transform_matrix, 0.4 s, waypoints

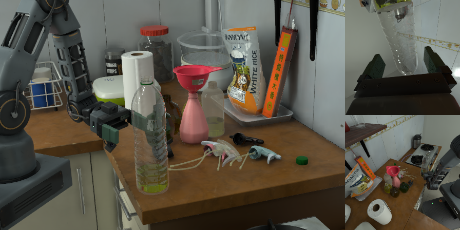R 263 -244 152, -24 -96 -13, 97 -25 3, 94. Camera -881 -996 674, 83 45 -34, 46 -89 -4
matrix: 0.058 0.968 -0.242 0.263 0.123 -0.248 -0.961 -0.244 -0.991 0.026 -0.134 0.152; gripper: 0.094

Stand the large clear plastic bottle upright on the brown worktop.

matrix: 0.066 0.968 -0.242 0.266 0.120 -0.248 -0.961 -0.235 -0.991 0.034 -0.133 0.160
